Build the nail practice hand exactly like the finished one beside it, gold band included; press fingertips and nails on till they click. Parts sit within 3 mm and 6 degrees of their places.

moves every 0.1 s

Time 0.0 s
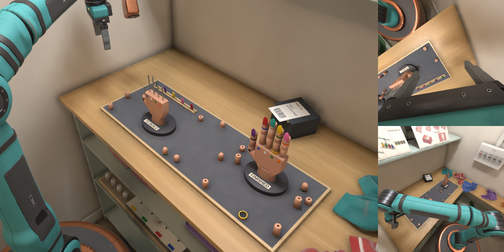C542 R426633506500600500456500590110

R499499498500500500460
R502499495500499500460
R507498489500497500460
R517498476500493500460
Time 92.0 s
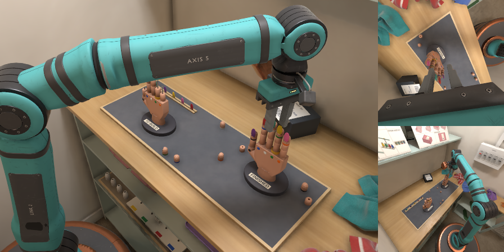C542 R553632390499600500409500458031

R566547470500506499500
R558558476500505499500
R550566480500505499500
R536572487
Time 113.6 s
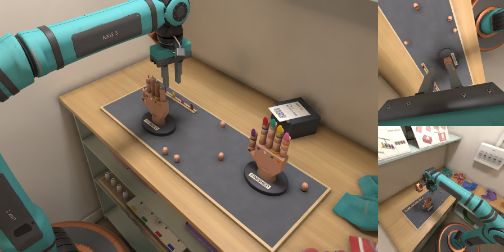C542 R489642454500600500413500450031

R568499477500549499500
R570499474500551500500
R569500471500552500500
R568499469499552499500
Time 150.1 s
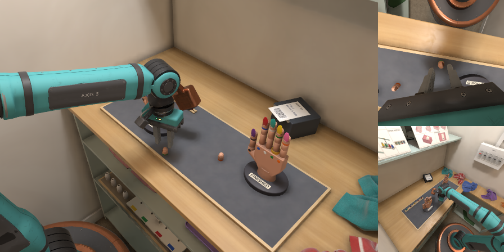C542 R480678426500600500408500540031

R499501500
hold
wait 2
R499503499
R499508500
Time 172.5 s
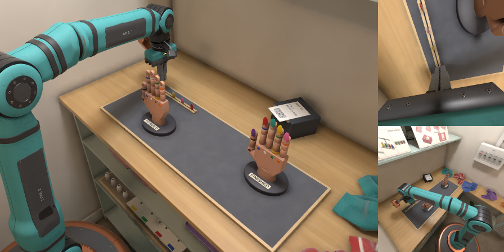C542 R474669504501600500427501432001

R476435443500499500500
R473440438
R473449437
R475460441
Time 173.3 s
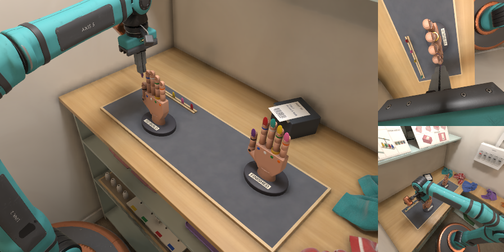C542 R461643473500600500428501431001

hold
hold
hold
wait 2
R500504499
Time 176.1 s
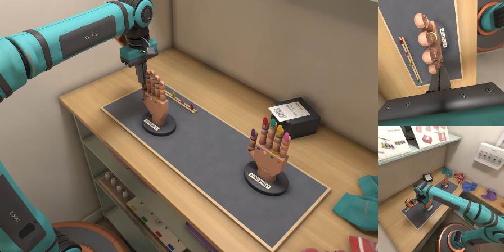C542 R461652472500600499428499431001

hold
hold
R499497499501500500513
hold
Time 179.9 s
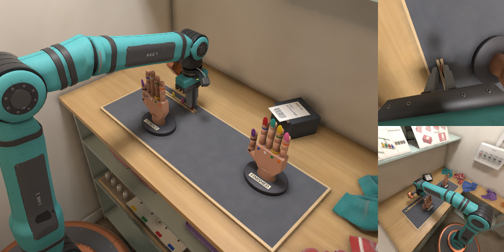C542 R502683481500600499427500432014

hold
hold
R500499499501500500486
hold
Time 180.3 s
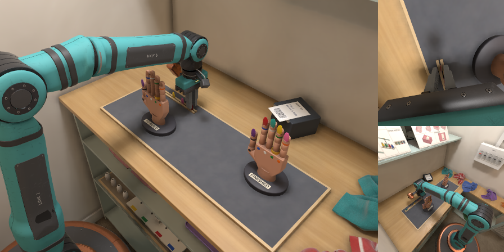C542 R502684481500600500427500432006

hold
R499498499500500500500
hold
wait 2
R500492499
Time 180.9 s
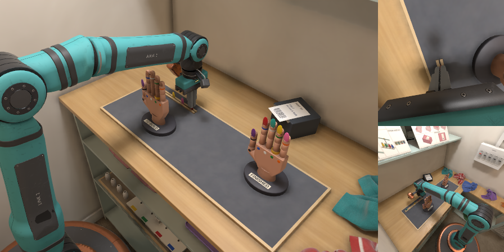C542 R502684481500600500427500432001

R500482499
R500465499
R499449499
R499437499
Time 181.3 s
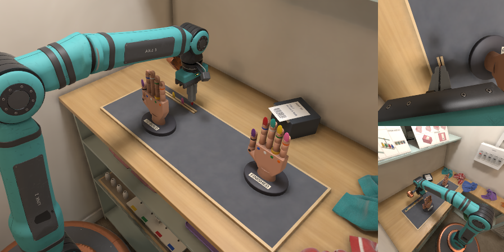C542 R502675481500600500427500432001

R496431498
R488428494
R477428490
R464430485
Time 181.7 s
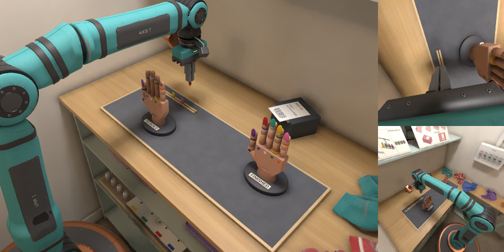C542 R499653480500600500427500432001

R453435481
R444442477
R439449475500499500500
R440462475
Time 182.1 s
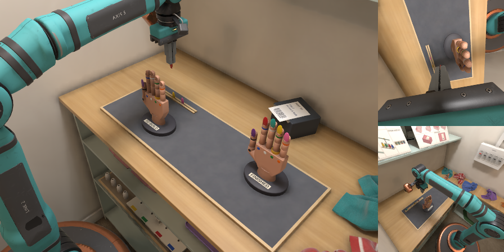C542 R483634474501600500427501432001

R445474477
R458488482
R471497487
R484501493
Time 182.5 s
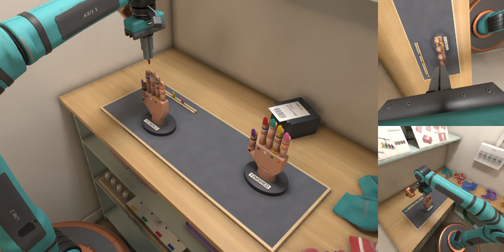C542 R468628468501600500427501431001

R492501496
hold
hold
hold
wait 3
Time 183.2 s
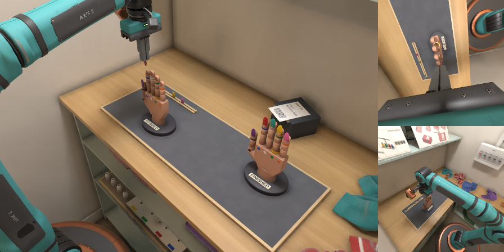C542 R466628467500600500427500431001

R500504499
R500509499
R500512499
R499513499
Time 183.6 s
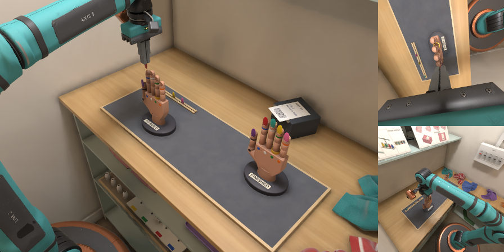C542 R466631467500600500427500431001

R500512499
R500510499
R500509500
R500508500
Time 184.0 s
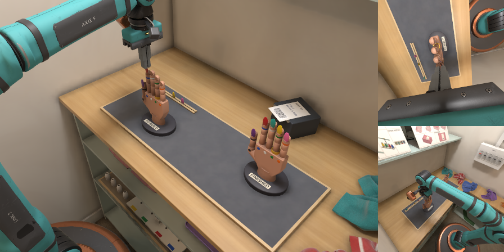C542 R466635467500600500427500431001

R499507500
R499505499
R499503499
hold
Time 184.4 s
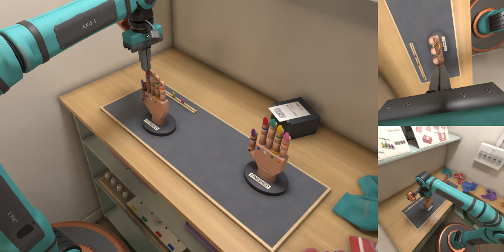C542 R466637467500600500427500431001

hold
hold
R499503499
R499506499
R499506499
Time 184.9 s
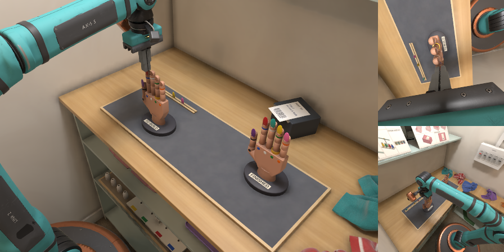C542 R466637467500600500427500431001

R500505499
R500501499
R500497499
R500496499
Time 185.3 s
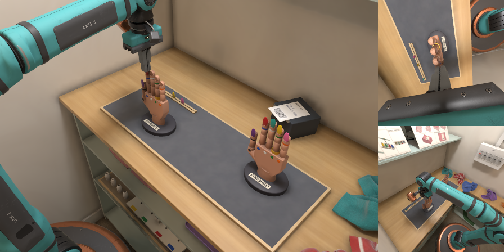C542 R466638467500600500427500431001

hold
hold
hold
R499498499
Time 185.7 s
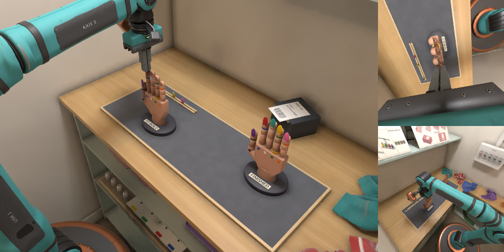C542 R466638467500600500427500431001

R499498499500500500512
hold
R499499499
hold
hold
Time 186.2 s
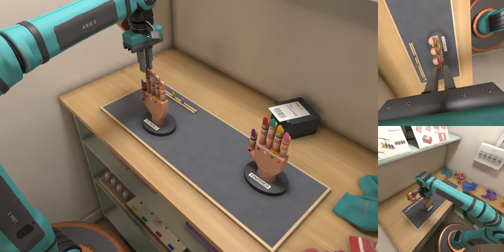C542 R466637467500600500427500431013

hold
R499491499
R500483501
R500480510
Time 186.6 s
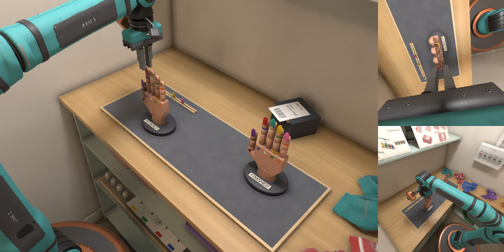C542 R466635467500600500427500431013

R500484521
R501498540
R501514555
R502531566
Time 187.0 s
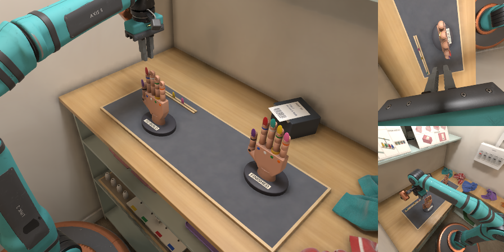C542 R467635480500600500427500431013

R501543570
R501552569
R501558566
R501564562501501500500
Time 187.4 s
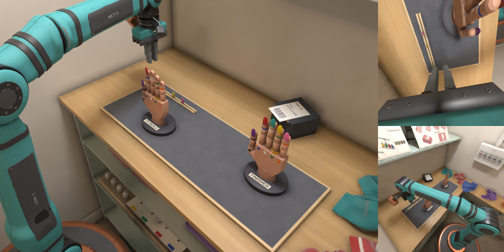C542 R467651503500600499427500431013

R501567556
R501566543
R500559530
R500544516
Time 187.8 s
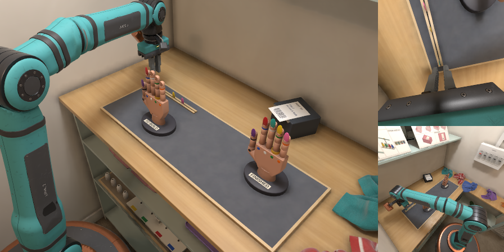C542 R467672517500600499427499432013

R500529506
hold
R500506499
hold
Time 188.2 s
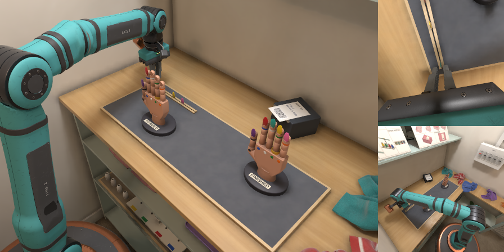C542 R468678518500600500427500432013

hold
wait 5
R499501499
R499504499
R500510499
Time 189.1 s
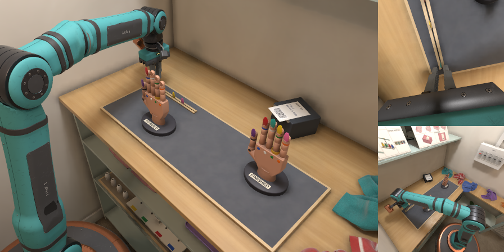C542 R468679518500600500427500432013

R500513499
R500513499
R499510498
R499506498
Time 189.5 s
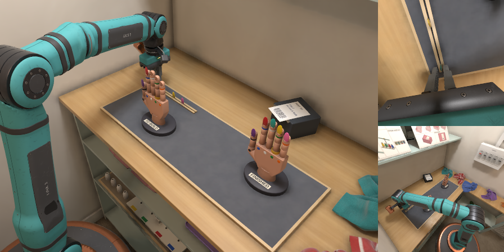C542 R468683518500600500427500432013

hold
R500500499
R500499499500500500487
hold
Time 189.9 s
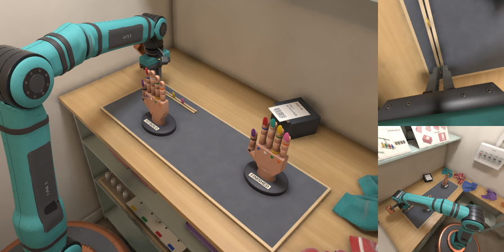C542 R468684518500600500427500432002

hold
hold
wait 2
R500490499
R500479498
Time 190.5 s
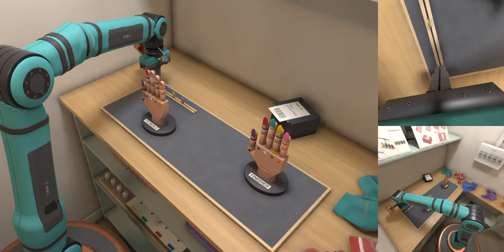C542 R468683518500600500427500432001

R500461495
R500446489
R500435477
R500430463
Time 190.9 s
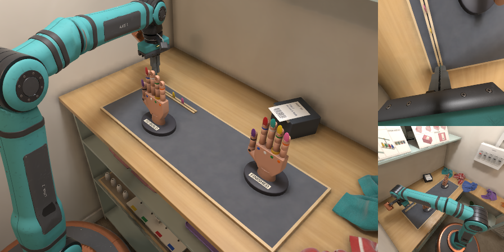C542 R468666514500600500427500432001

R501431449
R501435440500499500500
R501438435
R501440433
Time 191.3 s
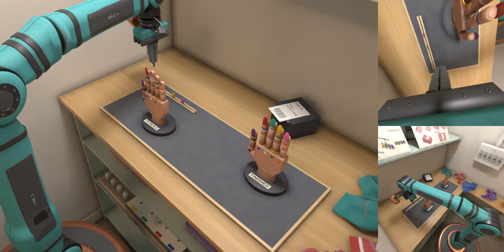C542 R469646495500600501427500431001

R501443431
R501446430
R502456432
R501468437
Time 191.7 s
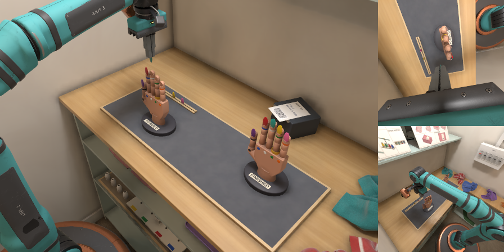C542 R469629474500600501427500431001

R501482451499499500500
R500491467
R500497482
hold
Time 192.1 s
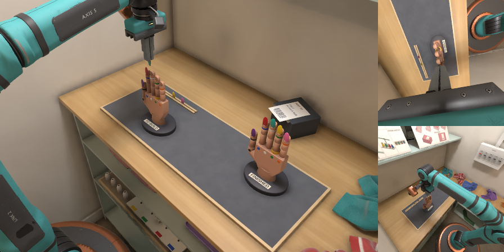C542 R470626463500600500428500431001

hold
hold
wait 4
R500504499
R500509499
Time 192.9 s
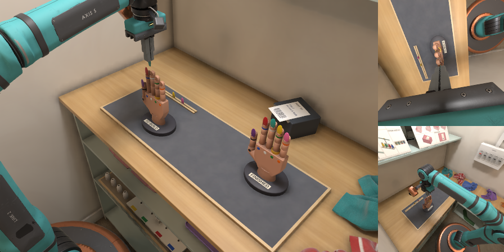C542 R470627463500600500428500431001

R500513499
R500513499
R500512499
R500510500
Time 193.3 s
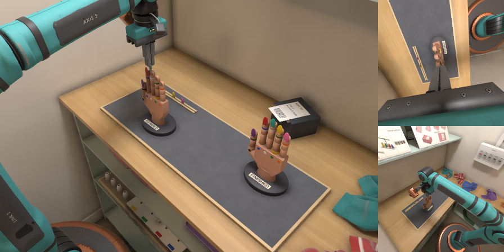C542 R470631463500600500428500431001

R500508500
R500507500
R499507499
R499506499
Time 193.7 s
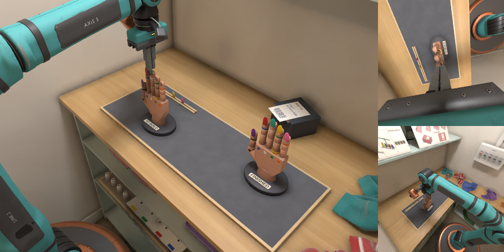C542 R470634463500600500428500431001

R499504499
hold
hold
hold
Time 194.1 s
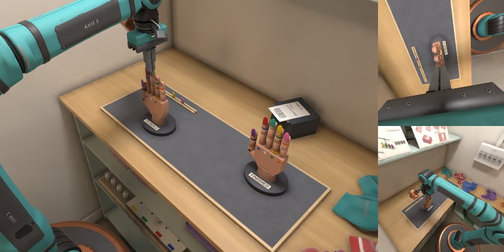C542 R470635463500600500428500431001

R499503499
R499506499
R499507499
R500506499
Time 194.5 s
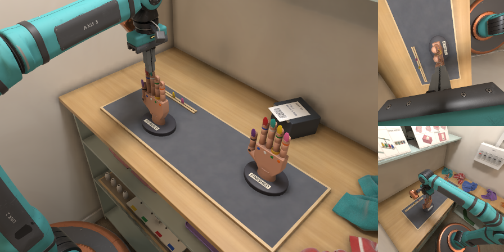C542 R470636463500600500428500431001

R500501500
R500498500
R500497500
hold
